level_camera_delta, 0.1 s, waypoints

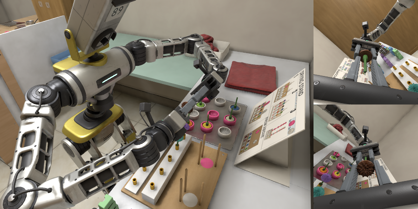R 78 393 505, 59 0 81, 46 -82 -33, 38. L 102 393 539, -59 0 -81, -46 83 33, 26. Base. Camera 1489, -2 60 80, 100 4 0

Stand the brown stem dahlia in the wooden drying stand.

R496500496500500500494 L503500505501500500500 B500500500
